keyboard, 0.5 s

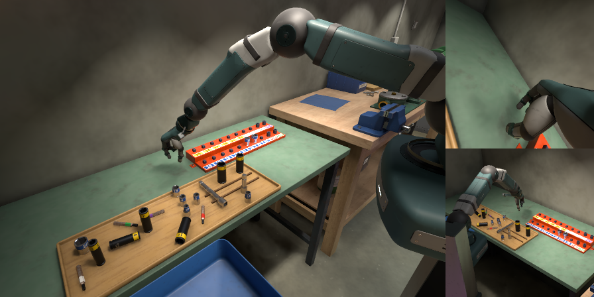R -194 466 767, 2 100 3, -87 0 49, 21, tips 15 21 124, 15 72 126, 7 43 74. Base. Camera 554, -1 49 87, 100 3 0

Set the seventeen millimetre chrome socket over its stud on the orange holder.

> a24 f22 s18 k2 j1
